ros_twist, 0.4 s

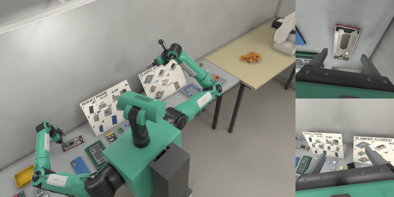R 442 -490 475, 75 14 -65, 14 -99 -5, 110. L 722 177 65, -11 -36 -93, 96 -29 0, 93. Base. Camera -428 334 1357, 54 -45 -71, -71 -70 -9

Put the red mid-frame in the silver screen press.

right_twist: {linear: {x: 0.000, y: 0.000, z: 0.000}, angular: {x: 0.00, y: 0.00, z: 0.00}}
right_gripper: {position: 0.110}
left_twist: {linear: {x: -0.001, y: 0.002, z: -0.008}, angular: {x: 0.00, y: 0.00, z: 0.00}}
left_gripper: {position: 0.093}
cmd_vel: {linear: {x: 0.000, y: 0.000}, angular: {z: 0.000}}
